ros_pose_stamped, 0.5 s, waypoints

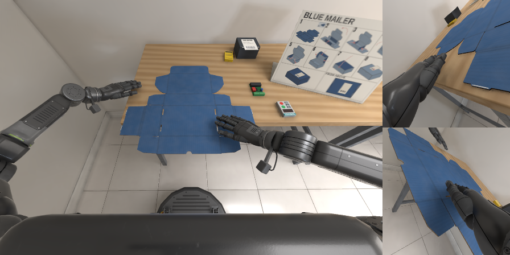R 336 -168 859, 18 16 -97, 73 64 24, 29, tips 56 104 74, 26 142 99, 4 153 102, -18 145 98, -40 121 88. L 563 314 842, 24 -23 -94, -69 64 -33, 29, tips 56 -104 74, 27 -144 97, 5 -153 102, -17 -145 98, -39 -121 88. Base. Head 0 55. Camera 87 0 1354, 53 0 -85, 0 -100 0
right_pose: {position: {x: 0.3361, y: -0.1676, z: 0.8590}, orientation: {x: 0.407, y: 0.905, z: 0.111, w: 0.049}}
right_gripper: {position: 0.0291}
right_thumb: {thumb_x: 0.0558, thumb_y: 0.1035, thumb_z: 0.0744}
right_index: {index_x: 0.0265, index_y: 0.1421, index_z: 0.0989}
right_middle: {middle_x: 0.0044, middle_y: 0.1532, middle_z: 0.1021}
right_ring: {ring_x: -0.0175, ring_y: 0.1446, ring_z: 0.0982}
right_little: {little_x: -0.0396, little_y: 0.1211, little_z: 0.0876}
left_pose: {position: {x: 0.5627, y: 0.3138, z: 0.8418}, orientation: {x: -0.394, y: 0.904, z: -0.153, w: 0.065}}
left_gripper: {position: 0.0293}
left_thumb: {thumb_x: 0.0556, thumb_y: -0.1040, thumb_z: 0.0742}
left_index: {index_x: 0.0266, index_y: -0.1435, index_z: 0.0967}
left_middle: {middle_x: 0.0045, middle_y: -0.1531, middle_z: 0.1021}
left_ring: {ring_x: -0.0173, ring_y: -0.1448, ring_z: 0.0976}
left_little: {little_x: -0.0393, little_y: -0.1207, little_z: 0.0881}
base: {forward: 0.0000, left: 0.0000, turn_left: 0.000}
head: {pan: -0.002, tilt: 0.959}

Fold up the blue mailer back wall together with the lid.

right_pose: {position: {x: 0.3113, y: -0.1185, z: 0.8331}, orientation: {x: 0.279, y: 0.952, z: 0.120, w: 0.034}}
right_gripper: {position: 0.0300}
right_thumb: {thumb_x: 0.0553, thumb_y: 0.1032, thumb_z: 0.0745}
right_index: {index_x: 0.0270, index_y: 0.1450, index_z: 0.0952}
right_middle: {middle_x: 0.0044, middle_y: 0.1527, middle_z: 0.1025}
right_ring: {ring_x: -0.0176, ring_y: 0.1465, ring_z: 0.0953}
right_little: {little_x: -0.0401, little_y: 0.1229, little_z: 0.0851}
left_pose: {position: {x: 0.6189, y: 0.3044, z: 0.8212}, orientation: {x: -0.273, y: 0.941, z: -0.191, w: 0.054}}
left_gripper: {position: 0.0291}
left_thumb: {thumb_x: 0.0556, thumb_y: -0.1041, thumb_z: 0.0742}
left_index: {index_x: 0.0266, index_y: -0.1437, index_z: 0.0961}
left_middle: {middle_x: 0.0045, middle_y: -0.1532, middle_z: 0.1020}
left_ring: {ring_x: -0.0173, ring_y: -0.1447, ring_z: 0.0978}
left_little: {little_x: -0.0403, little_y: -0.1230, little_z: 0.0851}
base: {forward: 0.0002, left: -0.0003, turn_left: 0.000}
head: {pan: -0.018, tilt: 0.947}
